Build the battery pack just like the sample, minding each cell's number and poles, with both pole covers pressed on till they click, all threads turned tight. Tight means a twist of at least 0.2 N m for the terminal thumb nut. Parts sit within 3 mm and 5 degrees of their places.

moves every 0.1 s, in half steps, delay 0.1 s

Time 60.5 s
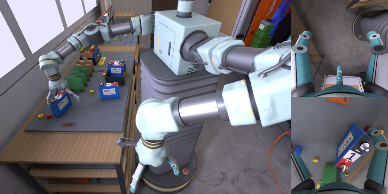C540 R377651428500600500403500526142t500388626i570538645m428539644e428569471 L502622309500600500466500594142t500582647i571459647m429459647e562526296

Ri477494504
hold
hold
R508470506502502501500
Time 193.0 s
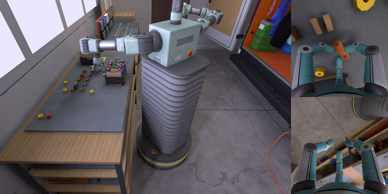C540 R578622617500600500406500467034t500475646i522512647m478512647e644574596 L399677554498600507473493596029t500522633i519488633m480488633e410592485

L500500497m504503500
Lt500500499i499501499m501501499
Lt500496498i496503498m502502498
Li495503498m503502498
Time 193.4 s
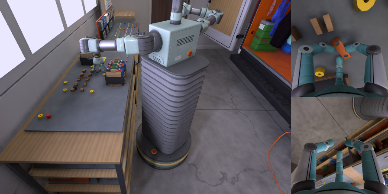C540 R578622617500600500406500467034t500475646i522512647m478512647e644574596 L399677554498600507473493596027t500523633i518489632m483490632e410592485

hold
Lt500496498
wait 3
L500496497
L500494497
L500490497
L501484498
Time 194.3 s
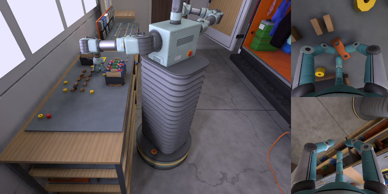C540 R578622617500600500406500467034t500475646i522512647m478512647e644574596 L399677554498600507473493596025t500523633i515489631m484489631e410592485

L501476498
L501462498
L500444497
L502416497
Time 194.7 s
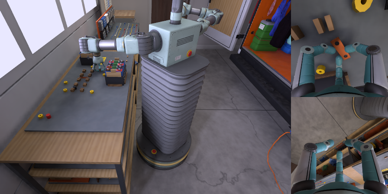C540 R578622617500600500406500467034t500475646i522512647m478512647e644574596 L399672554498600507473493596024t500523633i515489631m484489631e409589484

L504388495501498498500
L515366491501486498500
L525358484500472497500
L541372477498454496500
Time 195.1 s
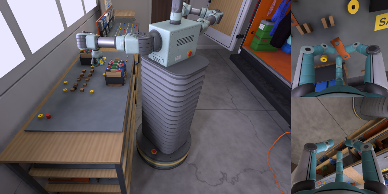C540 R578622617500600500406500467034t500475646i522512647m478512647e644574596 L400657554498600507470492595024t500523633i515489631m484489631e408578481

L552396470497442495500
L560428466497432495500
L563454466497428495500
L563474466497426495500
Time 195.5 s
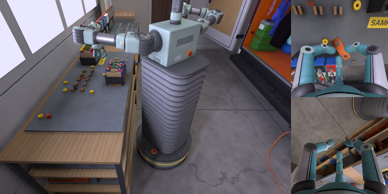C540 R578622617500600500406500467034t500475646i522512647m478512647e644574596 L408641550498600506442494582024t500523633i515489631m484489631e407572476

L563486466497426495500
L564492464497426495500
L564496464495426496500e499504494
L564498464495426496500e500504497
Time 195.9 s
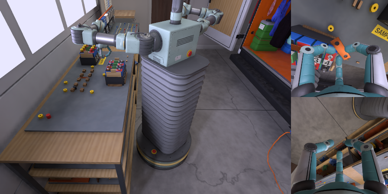C540 R578622617500600500406500467034t500475646i522512647m478512647e644574596 L418638545499600503415497552024t500523633i515489631m484489631e407572473

L563500466495426496500
L559500468497432498500
L551502471497440498500
L535504479498458499500
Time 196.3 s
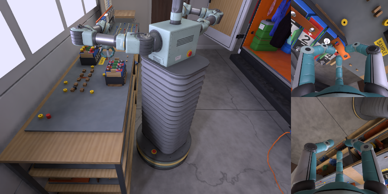C540 R578622617500600500406500467034t500475646i522512647m478512647e644574596 L428639540500600501401500516024t500523633i515489631m484489631e407573472

L520506488
L508508493
hold
hold
